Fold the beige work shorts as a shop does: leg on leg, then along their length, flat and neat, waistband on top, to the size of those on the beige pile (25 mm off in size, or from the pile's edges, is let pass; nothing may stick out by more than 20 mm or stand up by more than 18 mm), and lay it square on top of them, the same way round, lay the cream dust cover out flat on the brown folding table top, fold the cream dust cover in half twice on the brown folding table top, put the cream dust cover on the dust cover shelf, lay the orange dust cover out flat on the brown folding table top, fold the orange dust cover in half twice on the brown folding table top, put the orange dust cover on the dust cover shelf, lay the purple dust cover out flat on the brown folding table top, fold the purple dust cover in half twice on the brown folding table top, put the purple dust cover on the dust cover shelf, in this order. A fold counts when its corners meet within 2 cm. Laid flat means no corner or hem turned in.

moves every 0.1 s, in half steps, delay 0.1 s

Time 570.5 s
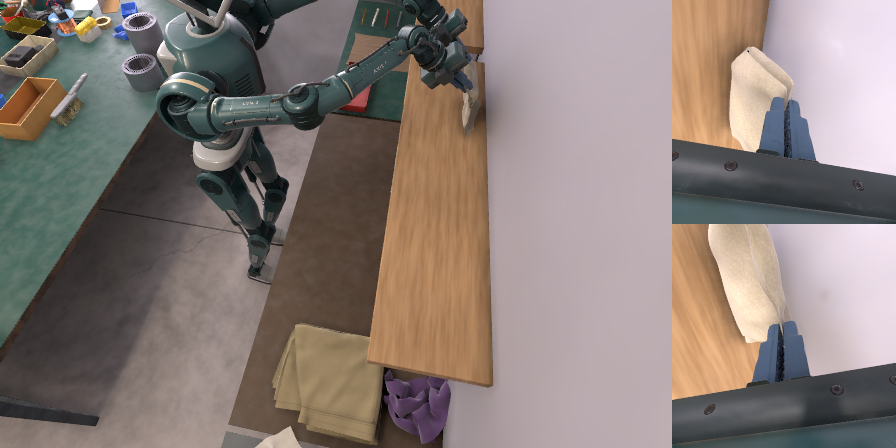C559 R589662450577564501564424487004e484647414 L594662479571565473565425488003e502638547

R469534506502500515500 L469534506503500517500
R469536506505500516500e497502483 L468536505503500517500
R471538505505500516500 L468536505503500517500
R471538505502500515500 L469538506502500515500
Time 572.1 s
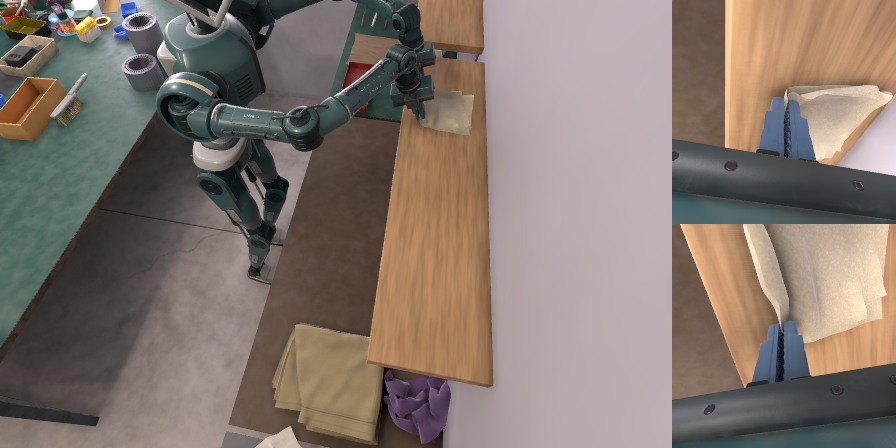C559 R564690455540591507591462482004e483656407 L569690483534592479591463483003e503643554

R498502501 L498502501
hold
hold
R499500498500500500516 L500500500500500500517
R497500499
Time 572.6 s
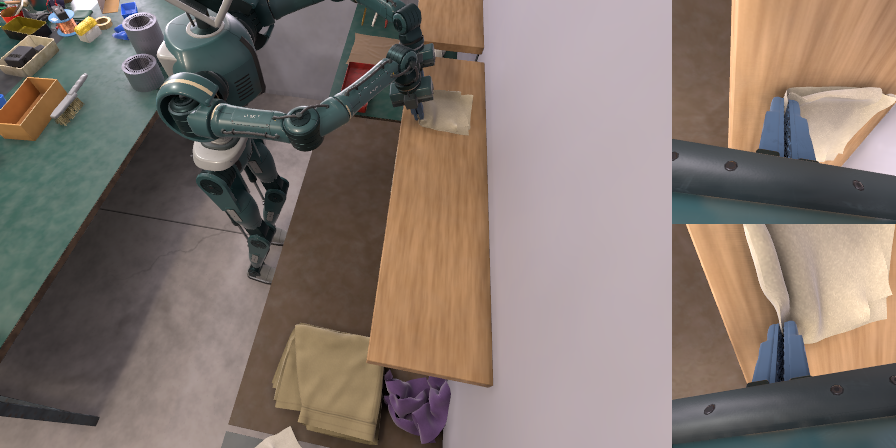C559 R564690455540592507591462482004e483656407 L569690484533592479592464483003e503644554

R496498498500498500500 L500498500499500498500
R496496498 L500496500
R497496499
R498498501 L499498498
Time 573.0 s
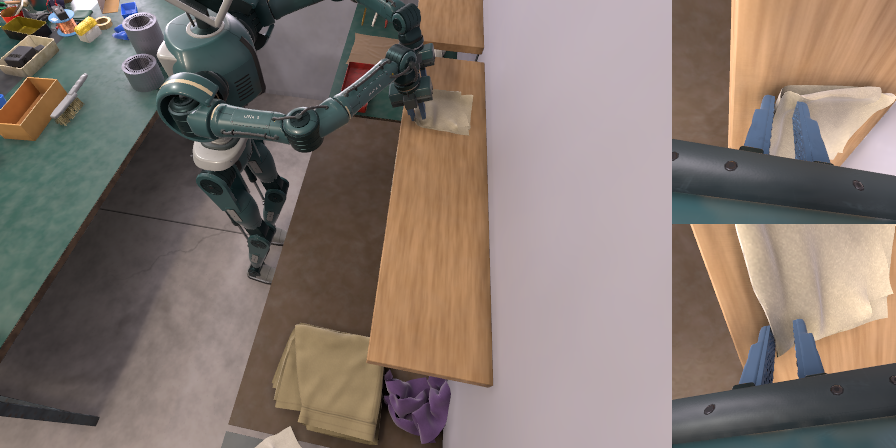C559 R563689454540591508591462483020e483656406 L569690484533592479591463483020e503643554

hold
L500500500502500499500
L500500500
hold
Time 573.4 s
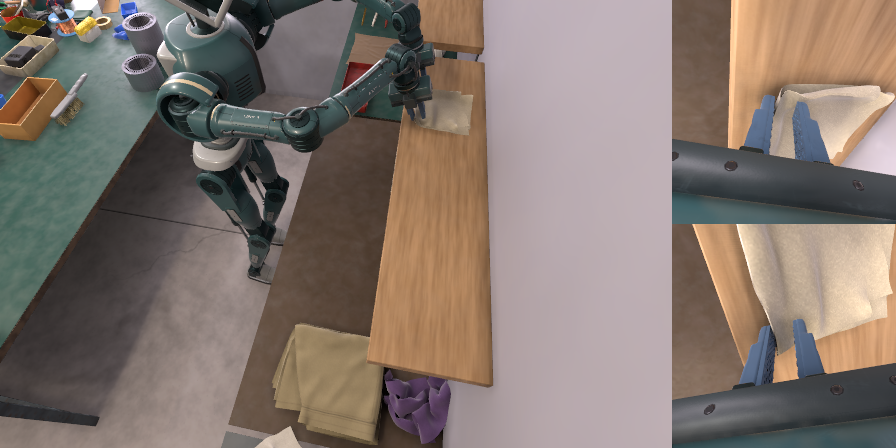C559 R563689454540592508591462483020e483655406 L569689483534592479591463483020e503643554

R497500499 L498500501
R491500501 L489500502
R483498503 L480496505498498501500
R475490505e493488483 L472488507
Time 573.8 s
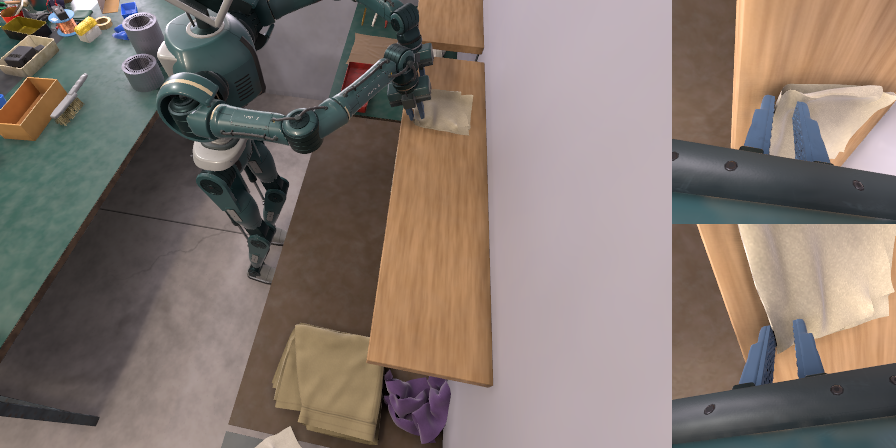C559 R561689455540591508591462483020e483656404 L566689484534592479591463484020e503643556

R472480507 L467478507
R478468506 L475466505
R491460501501500497500 L491458505498500497500e491474508
R508458491498500489500 L510458506497500490500
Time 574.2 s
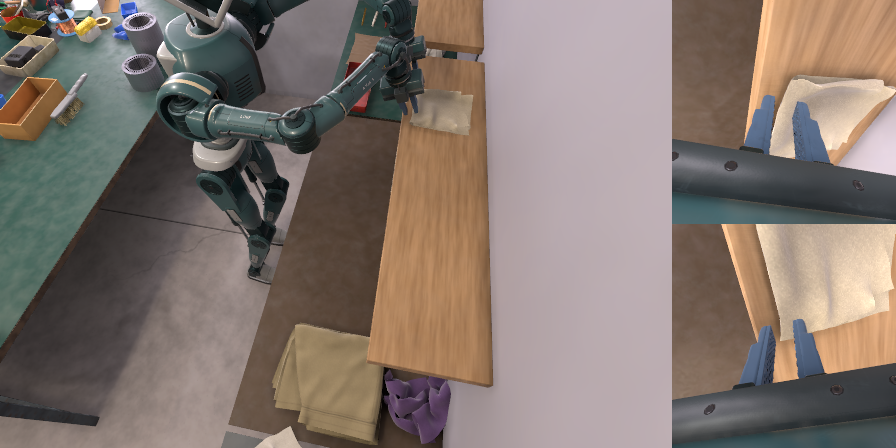C559 R557682455542591508590460483020e481652402 L562681485536591478591460485020e501639559

R520460482495500484500 L526460508498500485500
R526464478497500483500 L534466510497500483500
R533466477497500483500 L539468512497500483500
R534472476497500483500 L542472513496500481500
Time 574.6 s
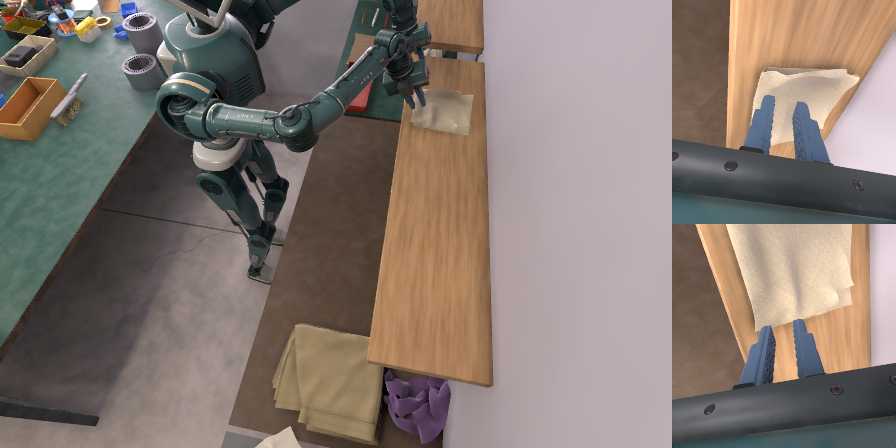C559 R562675451551586506585450484020e480649400 L568675487545586477586451485020e500637561

R536476475496500481500 L544476512495500480500
R539480471495500480500 L547480510495500480500
R540484473496500477500 L548484507497500479500
R539488475497500479500 L543488507497500479500
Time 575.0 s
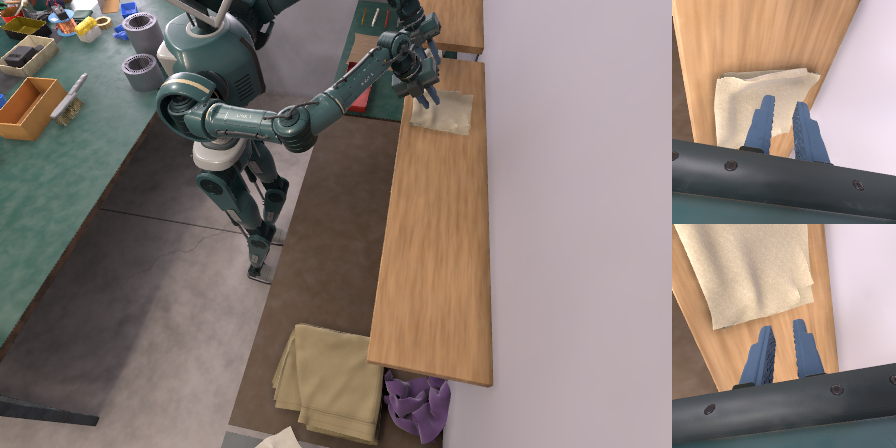C559 R571670445564577503576437486020e479649398 L578670490558577474577438487020e500638562

R532492479497500483500 L536492507497500483500
R525494483497500488500 L529494506497500488500e500500500
R516498488498500492500 L521496504498500492500
R509498495 L510498501
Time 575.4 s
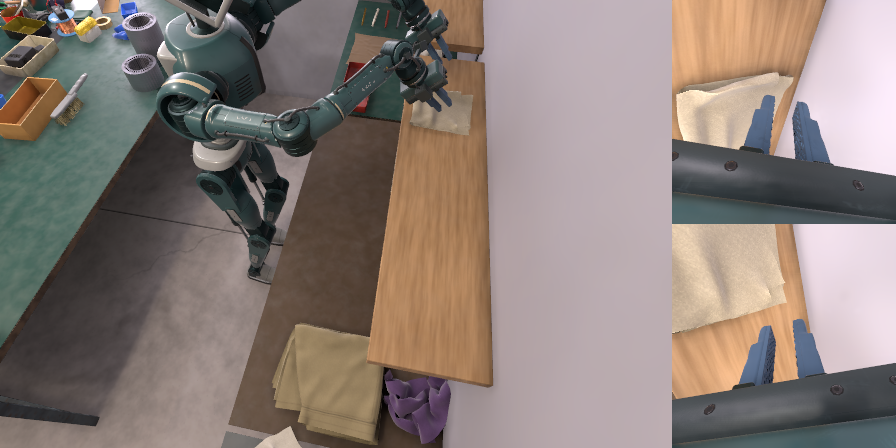C559 R576669442571570502570430487020e479650398 L585669491565571473571430488020e500638562

R503500498 L502500499499500498500
L500500500
hold
hold
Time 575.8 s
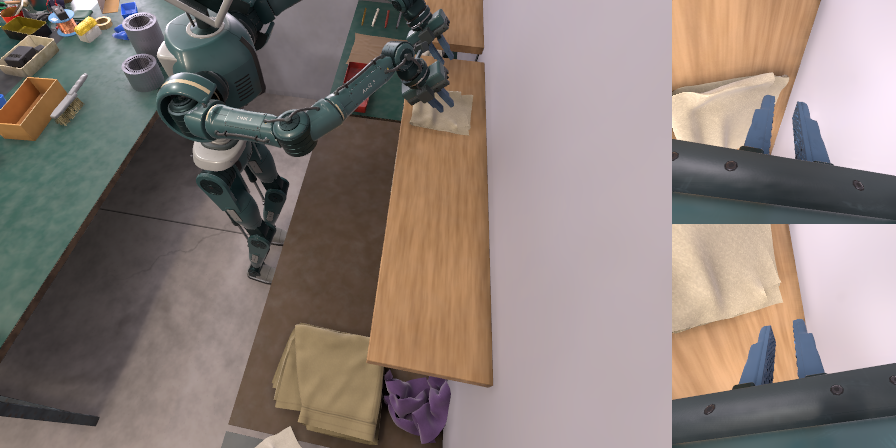C559 R577669442571570502570430487020e479650398 L585668491566570473570430488020e500639562

R507506496503496498500
R515514494508492498500
R524522486515488498500
R529526483520482498500
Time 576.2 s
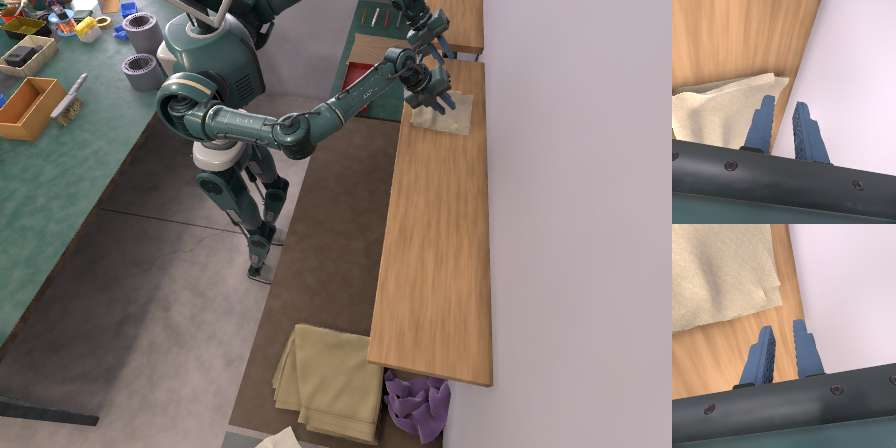C559 R580671440572569510570430487020e479654396 L585668491566570473570430488020e500639563

R533530481520480498500
R534530483519482496500
R534530483519482496500
R533528481520482498500
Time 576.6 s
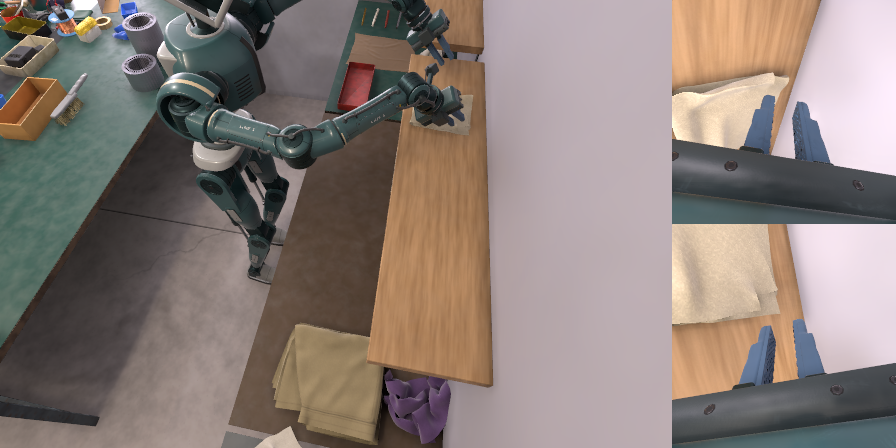C559 R587678436570565530571431486020e480661397 L585669491566570473570430488020e500639562

R531524482517484497500
R528522484514486496500
R521516488512488497500
R512514493508492498500
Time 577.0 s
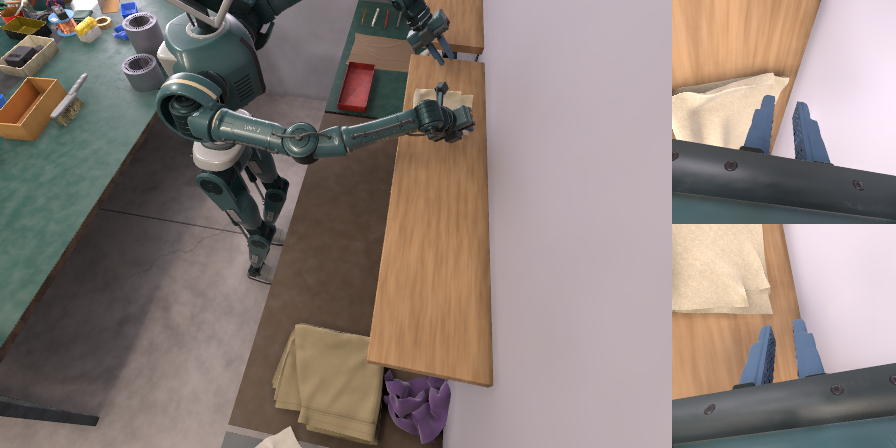C559 R594683433566559546571431486020e483664405 L585669491566570473570430488020e500639562

R506506499
R502502499500500500500
hold
hold
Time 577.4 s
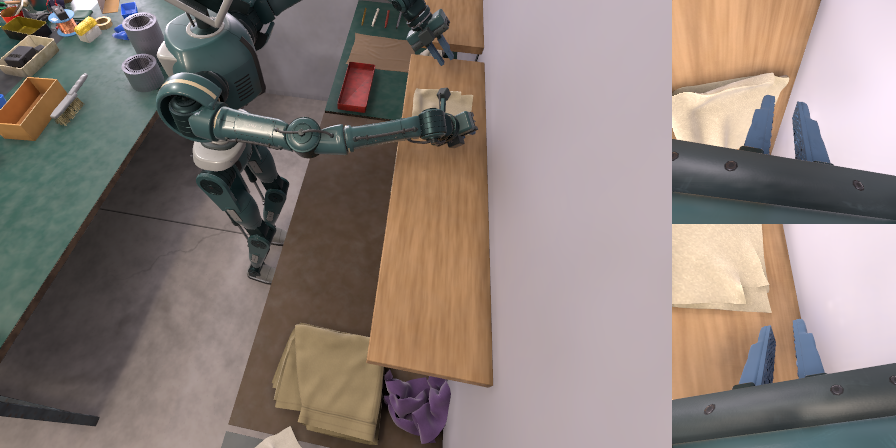C559 R594684432566559547571431486020e484663407 L585668491566570473570430488020e500639562

L505506493500500500480
L511510487502500499500
L517514478503498501500
L523516475503498501500
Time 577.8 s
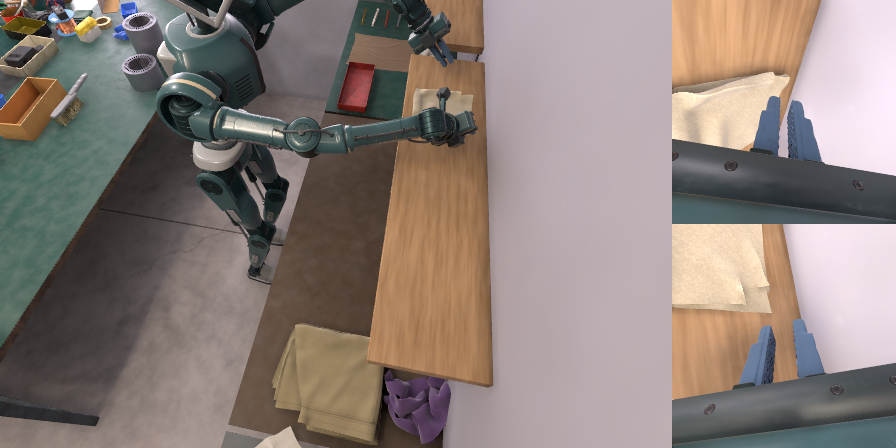C559 R594684432566559547571431486020e484663407 L587670489566571474570430488001e501640559

L522518471503498501500
L525518472
L525518472503498501500
L523518473503498501500
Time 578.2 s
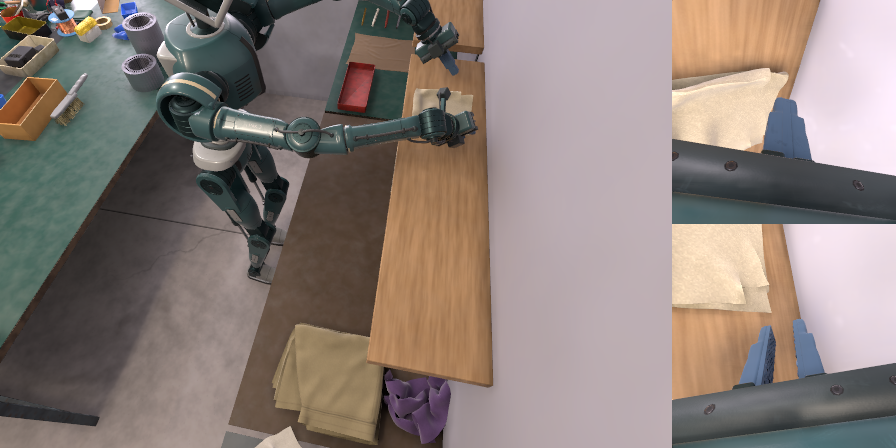C559 R594684432566559547571431486020e484663407 L593674483565572476571431487000e504642549

L522518471503498501500
L524518470502498499500
L525518472502498499500
L523518473504496500500
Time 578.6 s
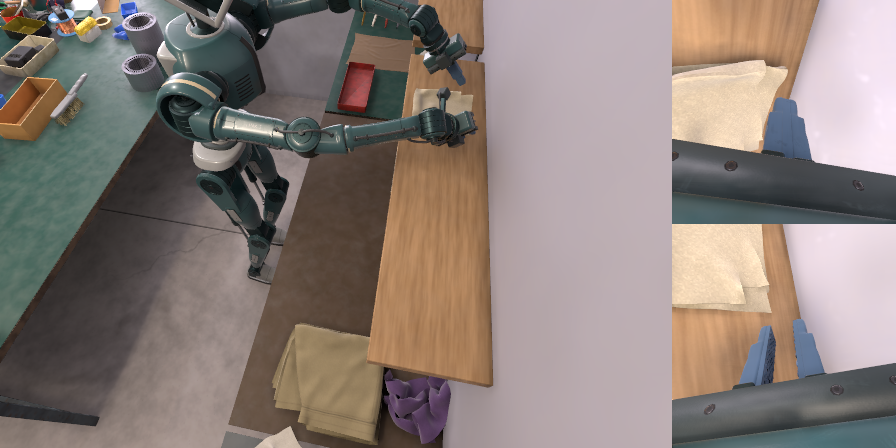C559 R594684432566559547571431486020e484663407 L598678476565572478572431487000e505646537

L523520473
L522520471504496500500
L521522476505496501500
L513518483
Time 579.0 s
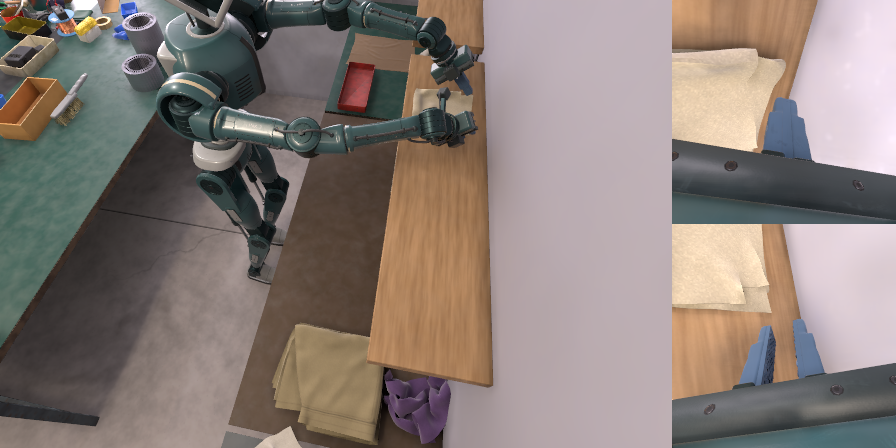C559 R594684433566559547571431486020e484663407 L603683471565574483573433487000e502652517

L505510493
hold
hold
hold
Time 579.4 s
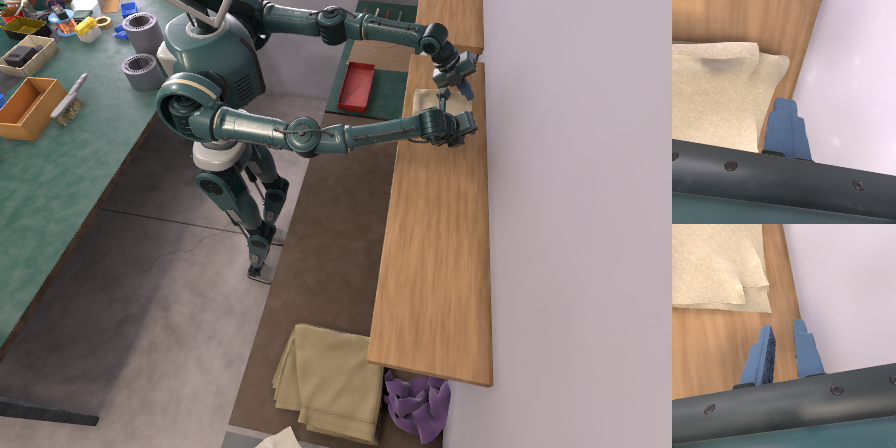C559 R594684433566559547571431486020e484663407 L604684470565574483573433487000e500654511

L500498500
hold
hold
L500502500
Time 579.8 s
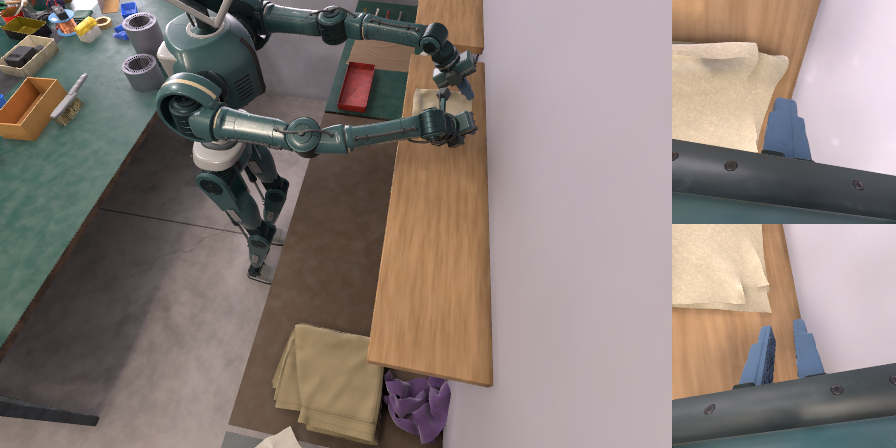C559 R594684432566559547571431486020e484663407 L604684470565574483573433486000e500653511

hold
L500504500
hold
hold
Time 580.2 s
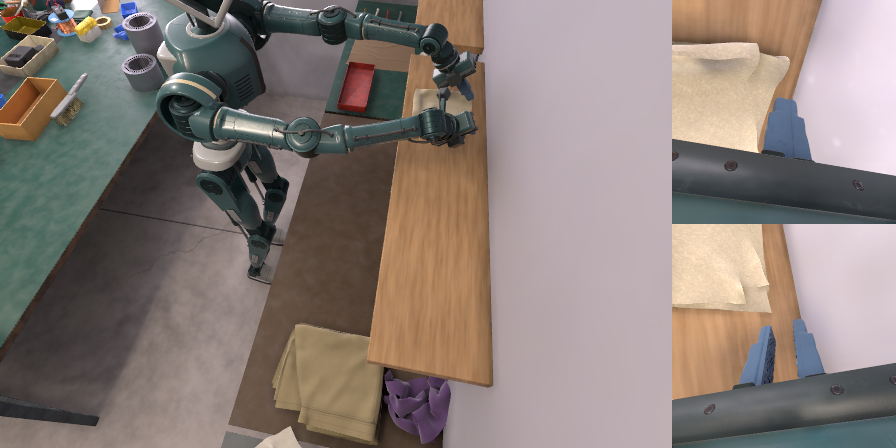C559 R594684432566559547571431486020e484663407 L604685470565574483573433487000e501654512

L500502500
hold
hold
hold
L499500503
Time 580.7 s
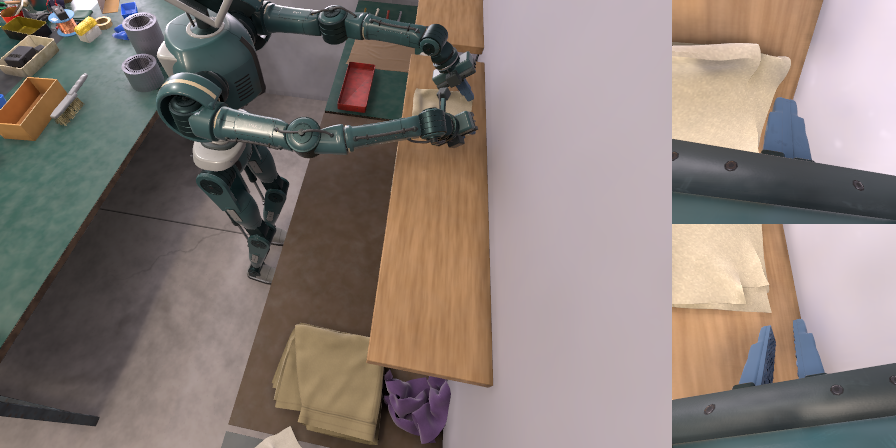C559 R594684432566559547571431486020e484663407 L604685470565574483573433486000e501654512

L500502504
L501502506
L501502506
L501502506
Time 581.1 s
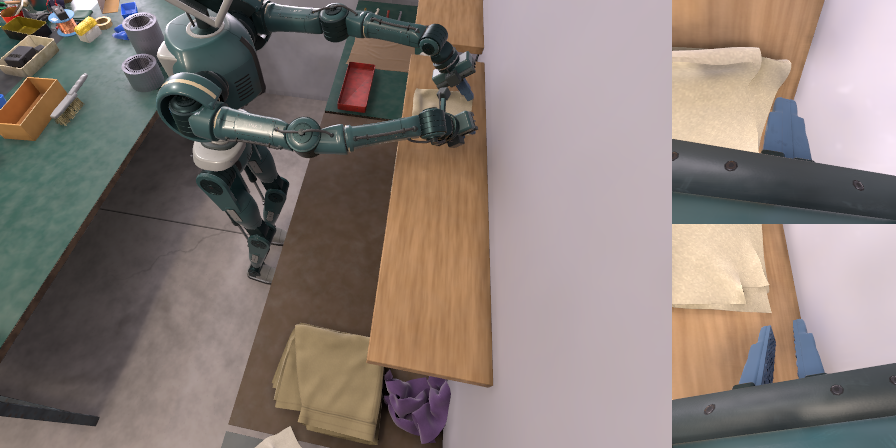C559 R594684432566559547571431486020e484663407 L604686471565574483573433487000e502653516

L501502506
L502502508
L501502506
L500502504
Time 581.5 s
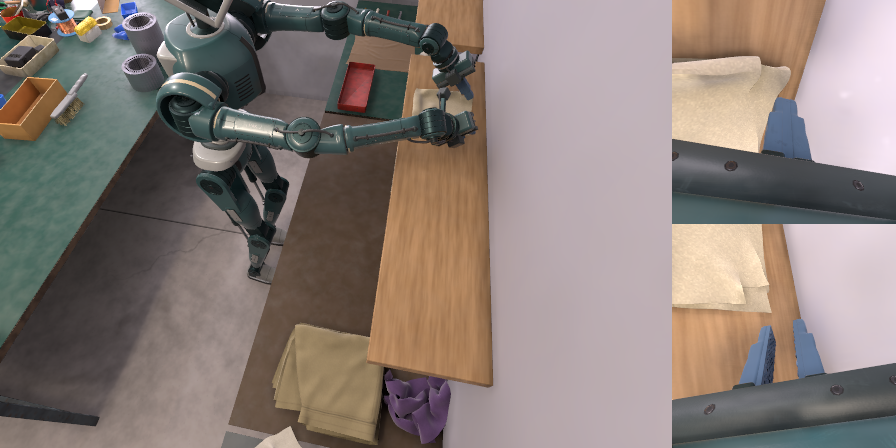C559 R594684432566559547571431486020e484663407 L604686472565574483573433487000e503653518

L501502506
L501502506
L501504506
L500504504
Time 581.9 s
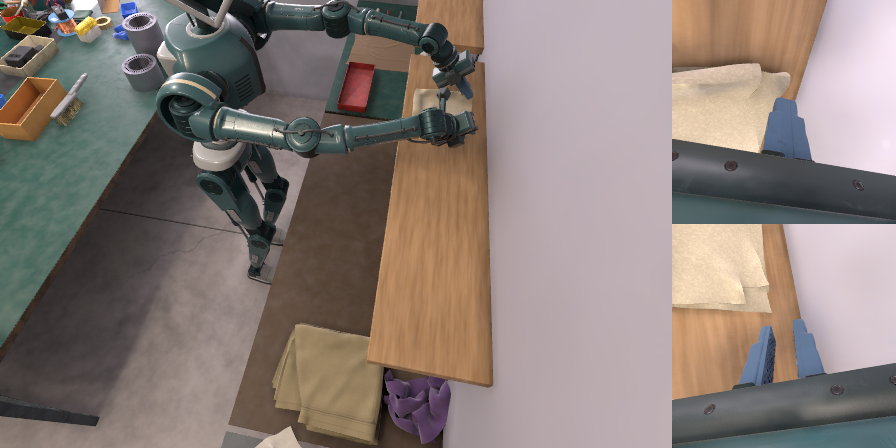C559 R594684432566559547571431486020e484663407 L604686473565574483573433486000e504653520

L501502502
hold
hold
hold
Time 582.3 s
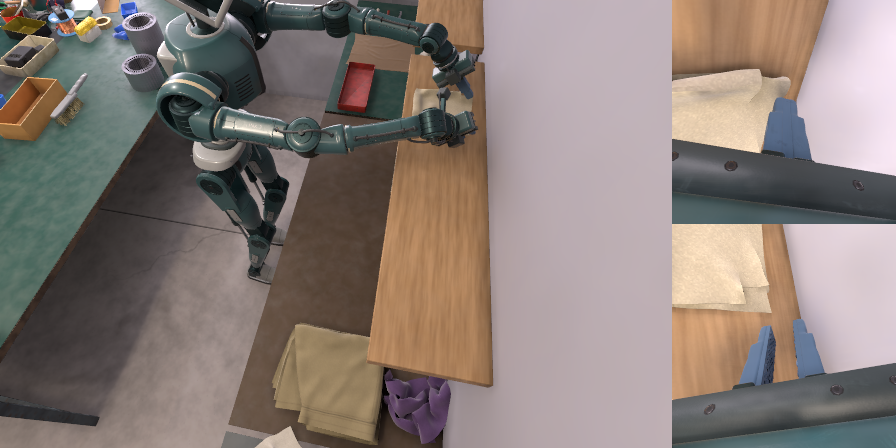C559 R594684432566559547571431486020e484663407 L605687474565574483573433487000e504653521

R498500501 L496500500 B501500500
R494500501 L491500501 B503500500
R488500503 L489498504 B506500500
R485500502 L486500504 B508500500
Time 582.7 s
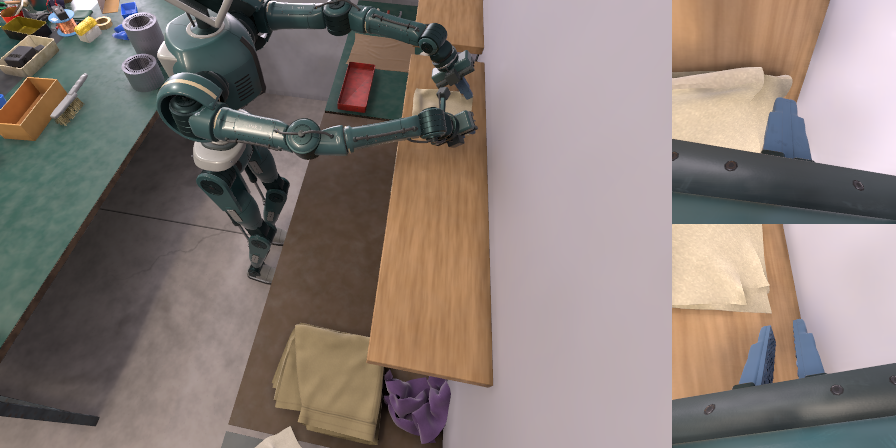C559 R594683433566559547571431486020e484665403 L604687474565574483573433487000e506652525

R485500502 L486502504 B509500500
R488502503 L489502504 B507500500
L492500502 B504500500
hold
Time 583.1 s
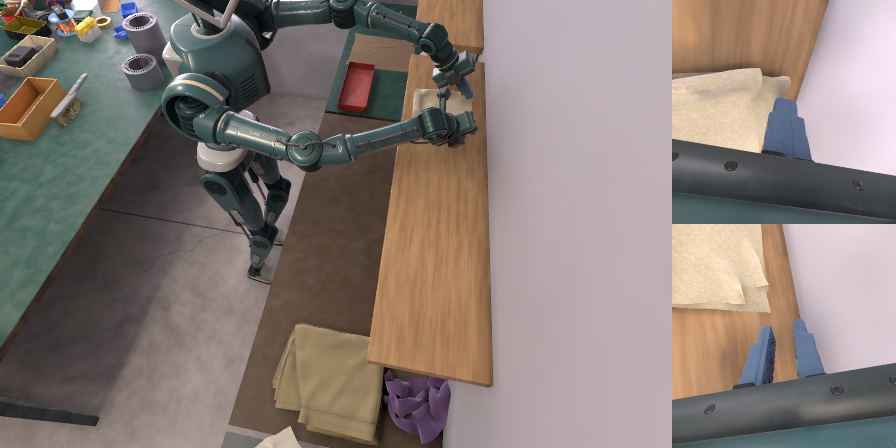C559 R594684432566559547571431486020e485667398 L605687474565574483573433487000e510651530

R497498499
hold
hold
hold
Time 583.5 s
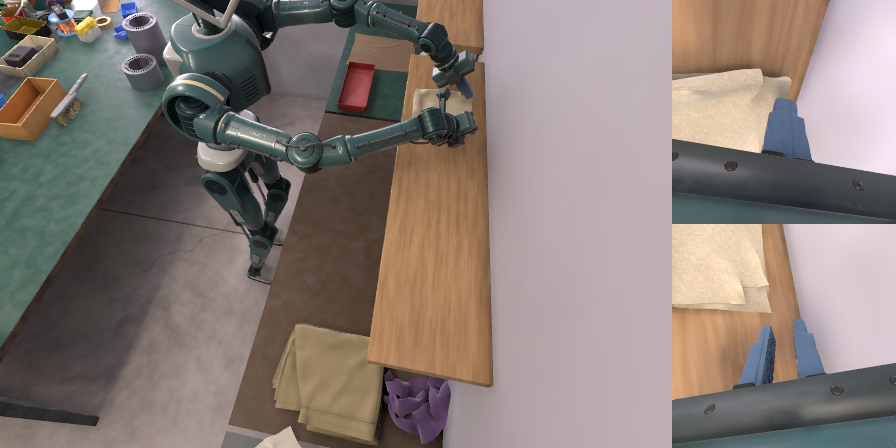C559 R594684432566559547571431486020e485667398 L604687474565574483573433487000e509651530

hold
L501502495
L502502487499500498500
L501506478
L500508477501500497500
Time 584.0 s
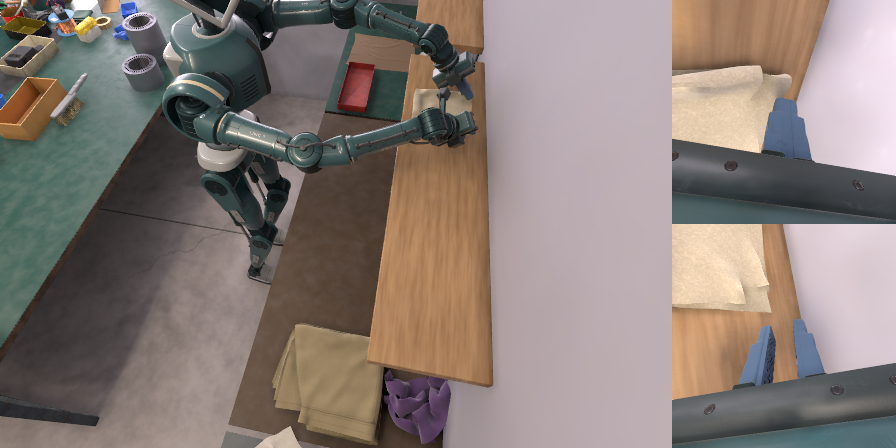C559 R594684432566559547571431486020e485667398 L605687472566573483572432487000e509652527

L501512478500500496500
L501514486
L500514493
L501510497
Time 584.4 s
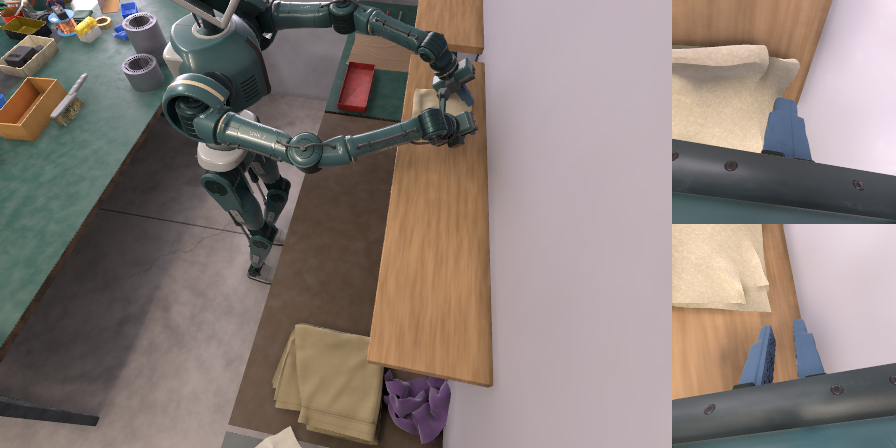C559 R594684432566559547571431486020e485667398 L605690468567572483571431487000e509654524

L502506499
hold
hold
hold
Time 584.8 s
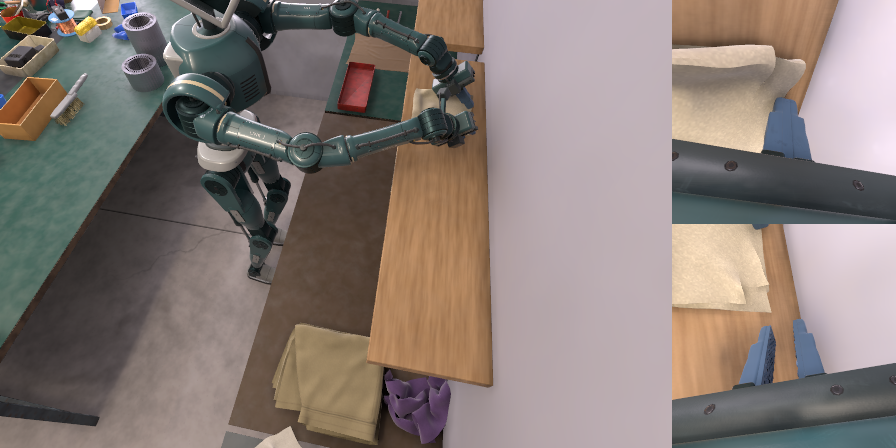C559 R594684432566559547571431486020e485667398 L605691468567572483571431487000e509654524

hold
L500502500
hold
L500504500
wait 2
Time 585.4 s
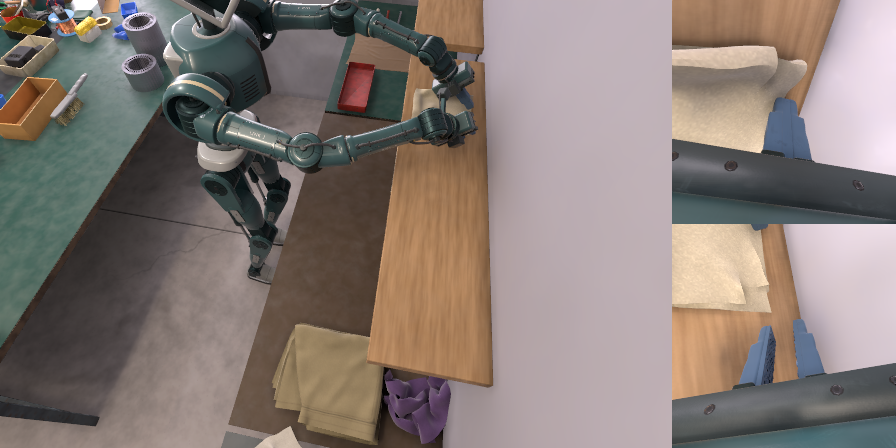C559 R594684432566559547571431486020e485667398 L605691468567572483571430487000e509654524

L500504500
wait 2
L501502502
L500502504
L501504506
L501502506
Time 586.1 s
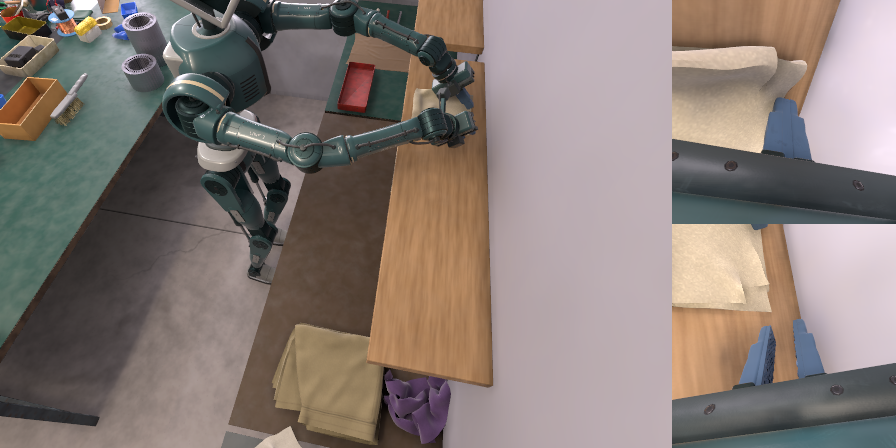C559 R594684432566559547571431486020e485667398 L605691468567572483571430487000e509654525

L501502506
L502502508
L502502508
L502502508
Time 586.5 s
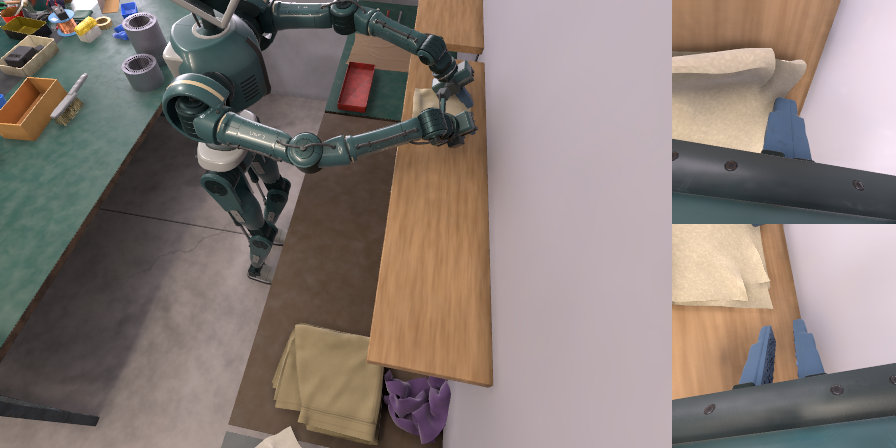C559 R594684432566559547571431486020e485667398 L605691470567572483571431487000e509654526

L502502508
L502502508
L501502506
L501502506
